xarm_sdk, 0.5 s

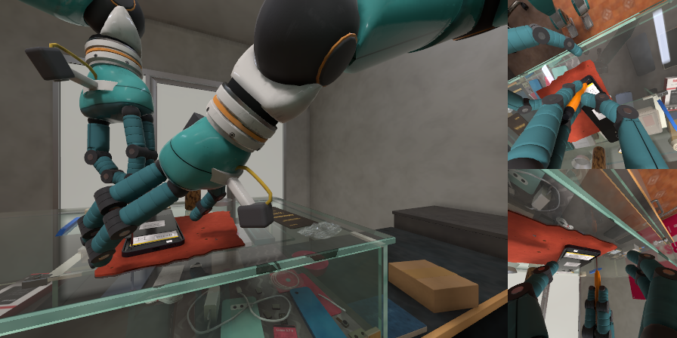R 425 -8 47, 56 46 -69, -63 77 0, 100, tips 0 -59 145, 12 58 147, -12 58 147. L 466 42 94, -6 -5 -100, 49 87 -7, 0, tips 0 -8 136, 12 -23 156, -12 -14 155. Base. Head -22 0. Camera 191 -34 114, 92 -38 0, -38 -92 0
right.set_servo_cartesian([424.6, -8.1, 46.8, -180.0, 46.3, -140.6])
right.set_gripper_position(674)
right.move_thumb(0.0, -59.3, 145.3)
right.move_index(11.5, 57.6, 146.8)
right.move_middle(-11.5, 57.9, 146.9)
left.set_servo_cartesian([465.6, 42.3, 94.2, -175.8, -1.3, 150.3])
left.set_gripper_position(0)
left.move_thumb(0.0, -7.7, 136.3)
left.move_index(11.5, -22.8, 155.6)
left.move_middle(-11.5, -14.1, 155.2)
base.move(0.0, 0.0, 0.0)
head.move(-22.4, 0.0)

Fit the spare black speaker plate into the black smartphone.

right.set_servo_cartesian([424.7, -8.1, 46.7, -180.0, 46.3, -140.6])
right.set_gripper_position(672)
right.move_thumb(0.0, -59.3, 145.4)
right.move_index(11.5, 57.9, 146.7)
right.move_middle(-11.5, 57.1, 146.5)
left.set_servo_cartesian([465.6, 42.0, 90.8, -175.8, -1.4, 150.3])
left.move_thumb(0.0, -8.7, 135.7)
left.move_index(11.5, -17.8, 154.4)
left.move_middle(-11.5, -13.8, 155.5)
